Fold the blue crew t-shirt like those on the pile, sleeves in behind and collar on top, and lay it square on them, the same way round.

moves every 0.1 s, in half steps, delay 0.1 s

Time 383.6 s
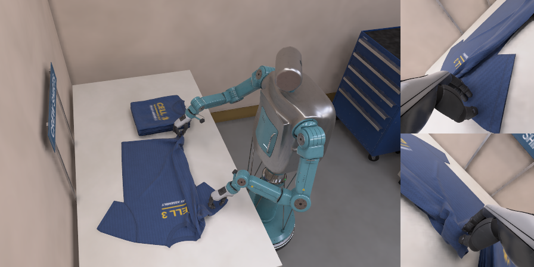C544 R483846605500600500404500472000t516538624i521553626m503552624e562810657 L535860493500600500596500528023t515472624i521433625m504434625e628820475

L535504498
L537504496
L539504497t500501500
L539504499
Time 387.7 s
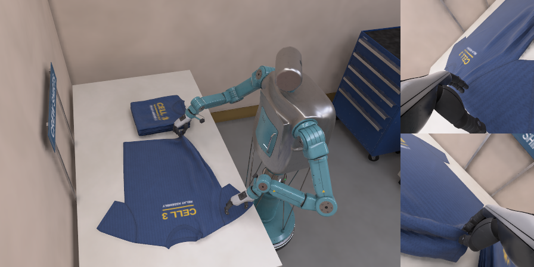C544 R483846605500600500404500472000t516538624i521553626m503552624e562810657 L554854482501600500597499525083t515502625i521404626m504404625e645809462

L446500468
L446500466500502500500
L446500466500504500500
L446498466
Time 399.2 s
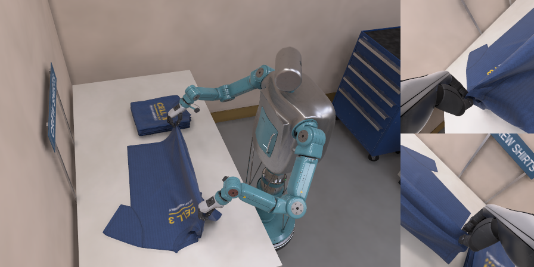C544 R475823600500600500404500472000t516538624i521553626m503552624e548803651 L518826455503600501596497528000t515452621i515439626m504452621e608800453

hold
Li504526489
Lm500504498
R502498505 Lt503481490i502527489
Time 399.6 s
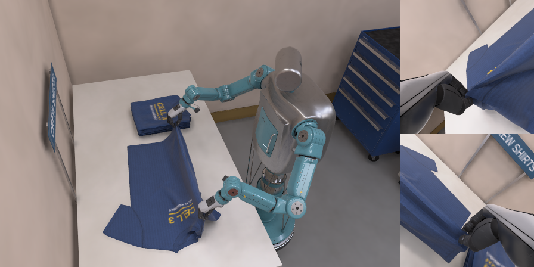C544 R475823600500600500404500472000t516538624i521553626m503552624e548803651 L518825455503600501596497528000t516451621i523440627m504452622e608800453

Lt503481490
R503498503 Lm501504499
Lt504481490
Lm501504498
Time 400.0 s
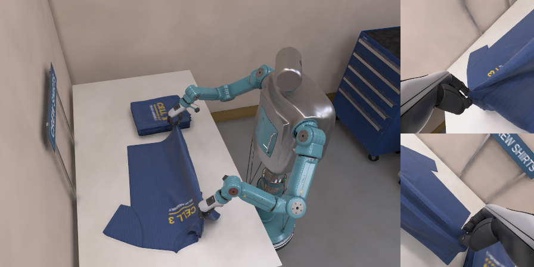C544 R475823600500600500404500472000t516538624i521553626m503552624e549803651 L518825455503600501596497528000t514450621i522441627m504452623e608800453

Li497525489
hold
hold
hold
Lm500504498
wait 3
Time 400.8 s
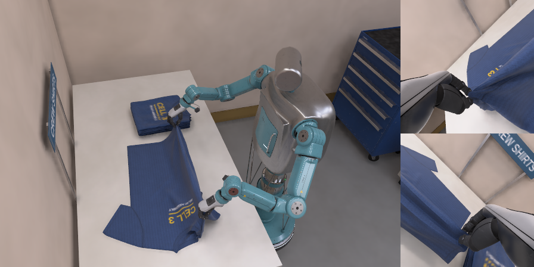C544 R475823600500600500404500472000t516538624i521553626m503552624e549803651 L518825455503600501596497528000t515450621i524441627m504453622e608800453

Lt503480489
R499496502 L497480501
R497490501 L496474501
R494484498 L491466501
R494480498 L489460500501500504500
R492474499 L487454500m501504498
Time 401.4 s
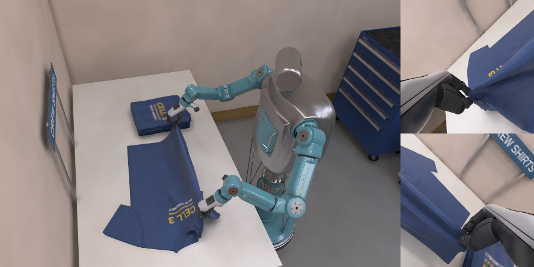C544 R474821600500600500404500472000t516538624i521553626m503552624e547802650 L517823455503600501596497528000t515450621i524442627m504453622e606799453

R490472499 L487450500
R488470498 L485444501498500506500
R491468497497500501500 L483442500m500505498
R490466499 L483438500
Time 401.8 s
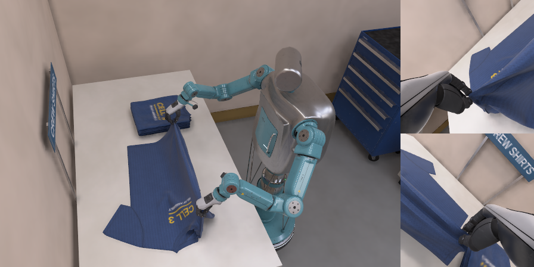C544 R471815598500600500404500472000t516538624i521553626m503552624e543800648 L515818454503600500596497528000t515450621i525442627m505452622e603797453

R490468499 L482434502i494525489
R490468499 L485438501500502506500
R489470496 L487470500
R486470493 L487482495i496517491
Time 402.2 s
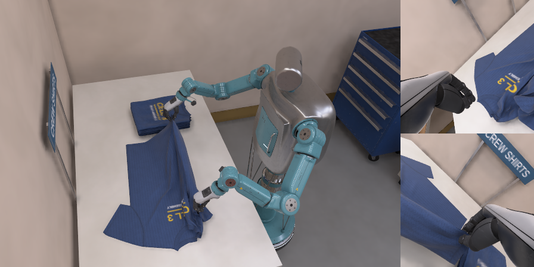C544 R469809598500600499404499472000t516538624i521553626m503552624e540796646 L511807455499600500596501528000t515448620i523449625m504453623e598793453

R502506501 L504504499i496517491
hold
hold
Li497518491
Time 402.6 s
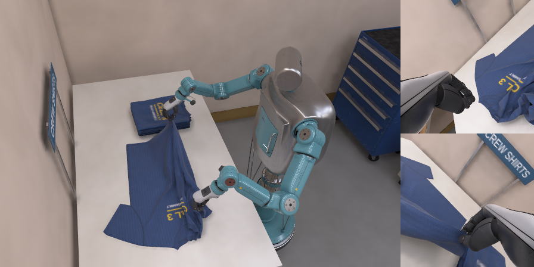C544 R469809598499600499404499472000t516538624i521553626m503552624e540797646 L511807455499600500596501527000t515448620i523449625m504453623e598793452

hold
hold
hold
hold
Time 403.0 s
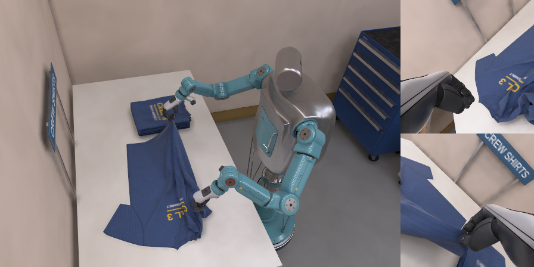C544 R469809598500600499404499472000t516538624i521553626m503552624e540797646 L511807454499600500596501528000t514448620i521448625m504452623e598793452

hold
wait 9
R502508501 L502510507t504482491
R504516501 L505520515t503491495i499512494m500500499
R506524502 L509530522t502507501i500500498m500493501
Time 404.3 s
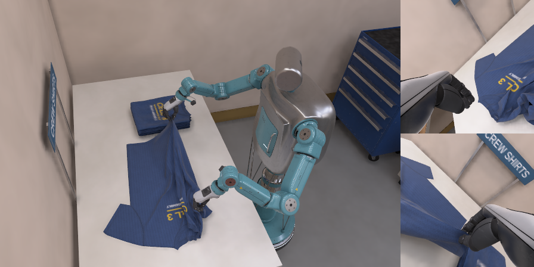C544 R470810598500600499404499472000t516538624i521553626m503552624e541798647 L512809456500600500596500528000t514449620i521447625m504452623e599794453

R506528502 L510534525t501517504i500493500m500490502
R505534504 L511540527t501518505m500490503
R507538505 L513546530t500517505m500490503
R507538505 L514550533
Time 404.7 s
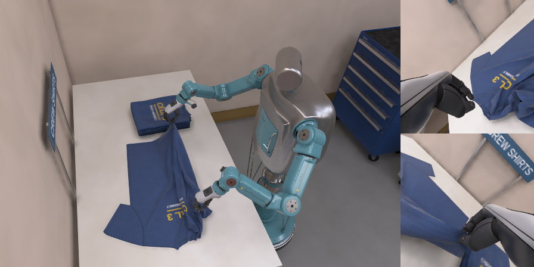C544 R471817599500600499404499472000t516538624i521553626m503552624e544801648 L514818461499600500596501528008t515464624i521441625m504442625e603799455

R509538503501500498500 L515550535
R511538504 L515548535
R513538505 L516548533
R517536506 L516550533
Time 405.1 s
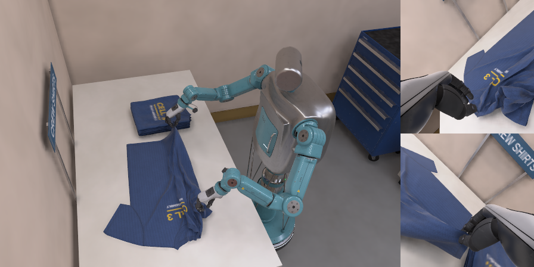C544 R473825599501600500404500472000t516538624i521553626m503552624e548804650 L517828468500600500596500528012t515467625i521440625m504440625e608804458

R521534506 L514550533
R523532506 L513550534501498498500
R525532507 L513550534
R525532507 L512550532
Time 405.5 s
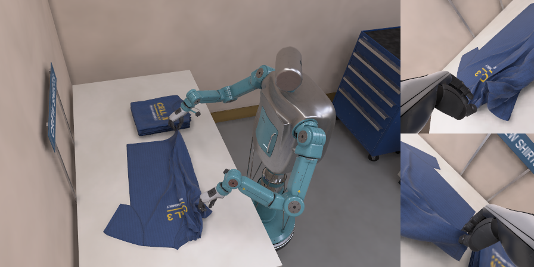C544 R478832601500600500404500472000t515538624i521553626m503552624e554807653 L520838475500600500596500528012t515467625i521440625m504440625e611809462

R526532509 L510550531
R524530509 L510552527
R523530508 L506552524
R521526506 L503550516
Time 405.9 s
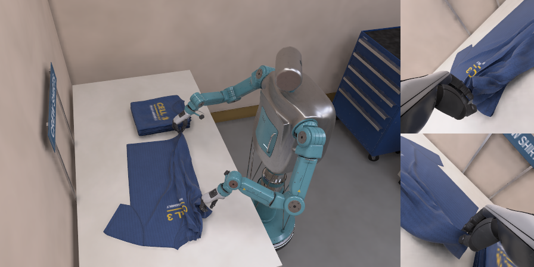C544 R483839602500600500404500472000t515538624i521553626m503552624e559809656 L522849481500600500596500528012t515467625i521440625m504440625e614813466

R520524505 L501546509
R518522504 L501540504
R513516505 L501530503
R508508503 L499518502
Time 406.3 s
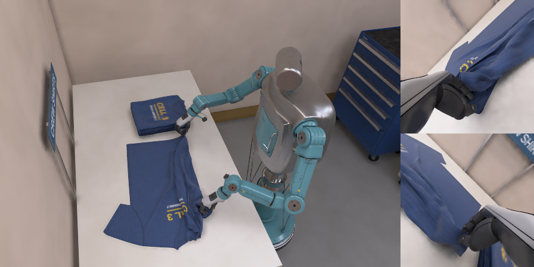C544 R487843603500600500404500472000t515538624i521553626m503552624e563811657 L522857483500600500596500528012t515467625i521440625m504440625e616815469

L500506500
hold
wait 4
R499502497
hold
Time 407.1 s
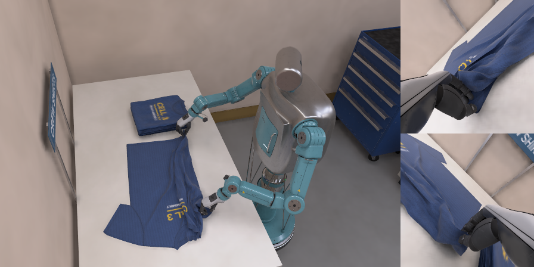C544 R487844603500600500404500472000t515538624i521553626m503552624e564811657 L522858483500600500596500528012t515467625i521440625m504440625e616815469

hold
R498500499
hold
R500500500
hold
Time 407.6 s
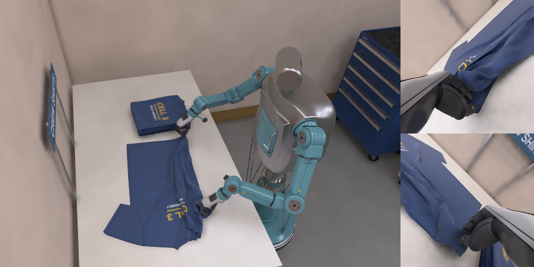C544 R487844603500600500404500472000t515538624i521553626m503552624e563811657 L522858483500600500596500528012t515467625i521440625m504440625e616815469

L500502500
hold
L500504500
L500504500
L500504500
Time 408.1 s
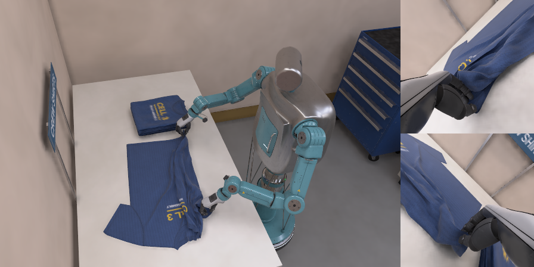C544 R487844603500600500404500472000t515538624i521553626m503552624e563811657 L522859483500600500596500528012t515467625i521440625m504440625e616815469

L500504500i500499500
L500504500
L500504500i499499500
L500504500
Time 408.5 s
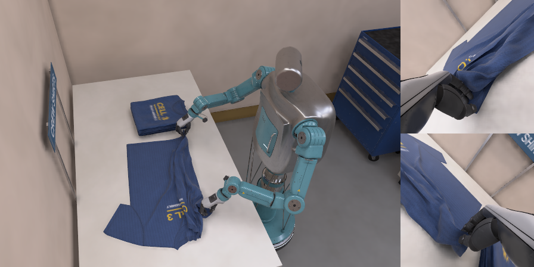C544 R487844603500600500404500472000t515538624i521553626m503552624e563811657 L522859483500600500596500528012t515467625i521440625m504440625e616815469

L500504500
L500504500
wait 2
L504504499i501499501
L512504502
L520504503
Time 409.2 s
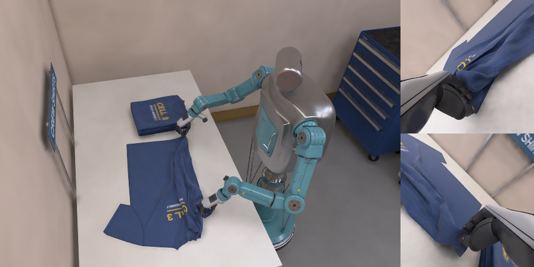C544 R487844603500600500404500472000t515538624i521553626m503552624e563811657 L523860483500600500596500528012t515467625i521440625m504440625e617815469

L526504505
L530506504
L534506506
L538504507
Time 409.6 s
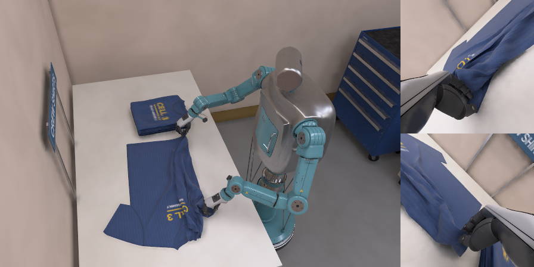C544 R487844603500600500404500472000t515538624i521553626m503552624e563811657 L528859484499600500596500528012t515467625i521439626m504440625e622816468

L540504508i500501500
L540506508
L538506507
L540504508
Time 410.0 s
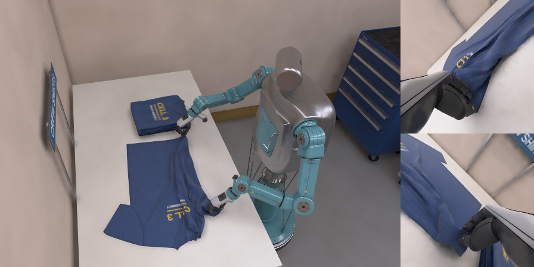C544 R487844603500600500404500472000t515538624i521553626m503552624e563811657 L535859485499600500596501528012t515467625i521439626m504440625e629815468

L540504508499500497500i499501499
L540506508
L538504507
L538504507
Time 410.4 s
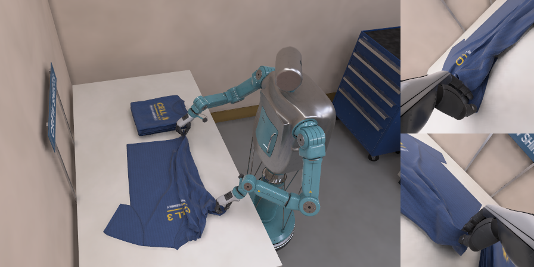C544 R487844603500600500404500472000t515538624i521553626m503552624e563811657 L543860487500600500596500528012t515467625i521440625m504440625e636814467

L538504507
L540504508
L540504508
L540504508i501501500
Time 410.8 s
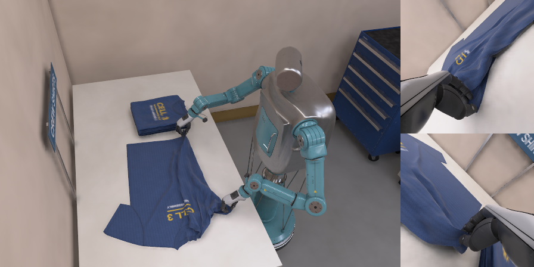C544 R487844603500600500404500472000t515538624i521553626m503552624e563811657 L550860488500600500596500528012t515467625i521440625m504440625e643813466

L538504507
L538504507
L540504508
L540504508i500500501
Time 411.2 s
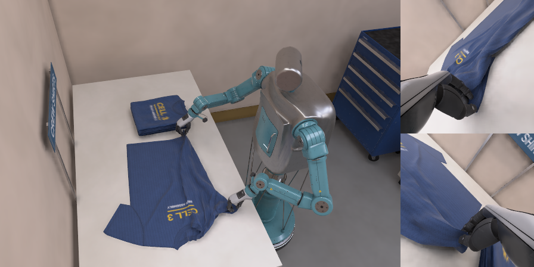C544 R487844603500600500404500472000t515538624i521553626m503552624e563811657 L558860490500600500596500528012t515467625i522440625m504440625e649811466

L538504507
L538504507m500499501
L540506506
L540506508i499501499m501500500
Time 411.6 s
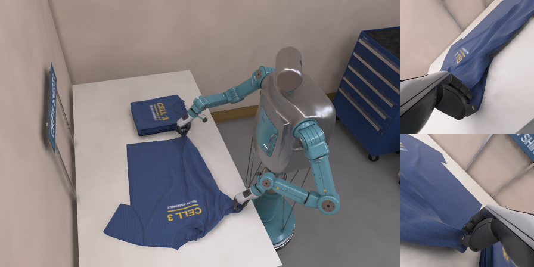C544 R487844603500600500404500472000t515538624i521553626m503552624e563811657 L565859491500600500596500528013t515467625i522439626m504439626e656808466

L540504508m500501500
L536504506
L532504505
L528504506
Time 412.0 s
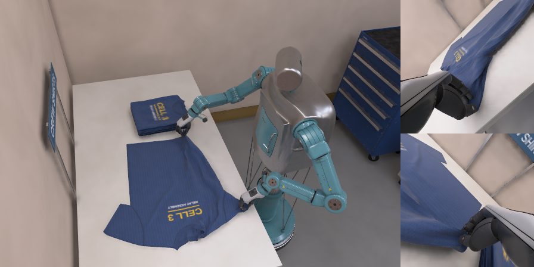C544 R487844603500600500404500472000t515538624i521553626m503552624e563811657 L573859492500600500596500528012t515467625i521439625m504440626e662804466

L526504505
L520504505m500500499
hold
Li501503500
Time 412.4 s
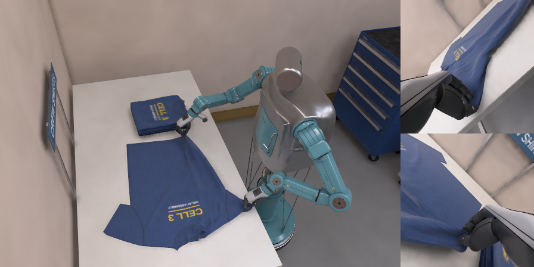C544 R487844603500600500404500472000t515538624i521553626m503552624e563811657 L577859493500600500596500528013t515467625i521439626m504440625e665803466

Li501503499
hold
L500498500500500500500t500502500i500500499m500497501
L498488499t500508500i500492500m500492501
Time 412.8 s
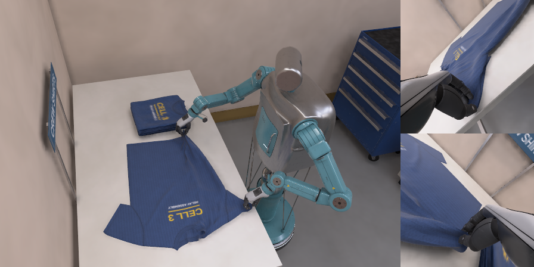C544 R487844603500600500404500472000t515538624i521553626m503552624e563811657 L577860493500600500596500528012t515467625i522440625m504440625e665803467

L494480498500502500500t500513500i500485500m500487500
L486474493501502498500t500517500i500482501m500485500
L477474487t500518500i499482500m500484500
L464478481t500518500i499483500m500482500
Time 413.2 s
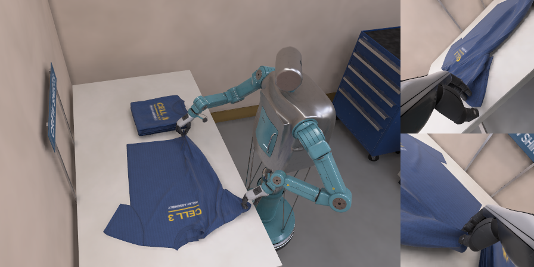C544 R487844603500600500404500472000t515538624i521553626m503552624e563811657 L575855492501600500596500528043t515482625i522424626m504425625e662803464

L455486478t500514500i500487500m500485500
L446492472m500491500
L441496468
L439498468
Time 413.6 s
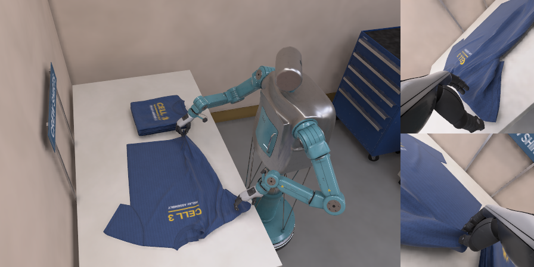C544 R487844603500600500404500472000t515538624i521553626m503552624e563811657 L565853487501600500596499528075t515498625i521408626m504408626e653805461

L439498470
L439498470
L439498470
L439498470
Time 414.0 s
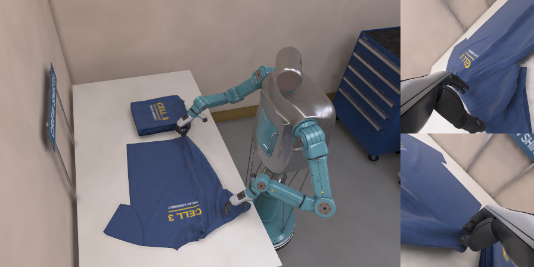C544 R487844603500600500404500472000t515538624i521553626m503552624e563811657 L552852481501600500596499528076t515499625i521408626m504408626e642808460

L441498470
L443498469
L445500470
L448504473
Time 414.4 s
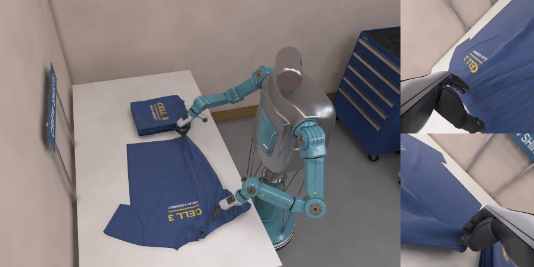C544 R487844603500600500404500472000t515538624i521553626m503552624e563811657 L540852474501600500596499528076t515499625i521408626m504408626e631809460

L455508478
L464512481
L473514486
L486508493
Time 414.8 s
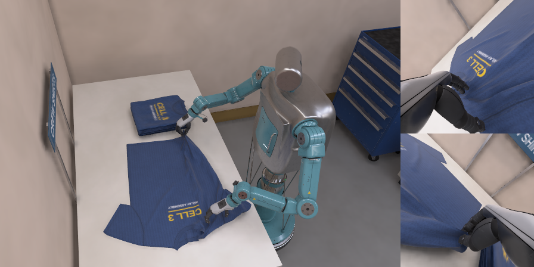C544 R487844603500600500404500472000t515538624i521553626m503552624e563811657 L531854470501600500596499528076t515499625i521408626m504408626e625810460

L495502496
hold
hold
L500500500
L500502500
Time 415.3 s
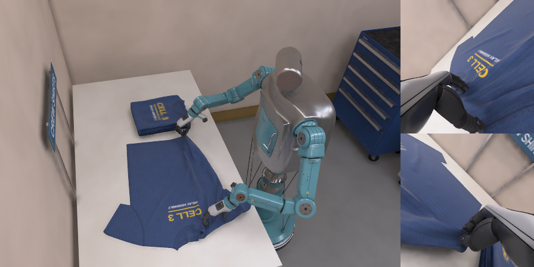C544 R487844603500600500404500472000t515538624i521553626m503552624e563811657 L530855469501600500596499528076t515499625i521408626m504408626e624810461

L500508500
L498516499
L498518499499498502500
L498518499
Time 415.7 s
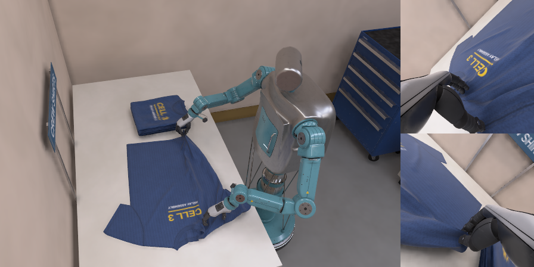C544 R487844603500600500404500472000t515538624i521553626m503552624e563811657 L529857469500600500596500528076t515499625i521408626m504408626e624811461

hold
hold
L500500500t500496500i500503500m500502500
Lt500491500i500506500m500503499
Lt500490500i500507500m500504499
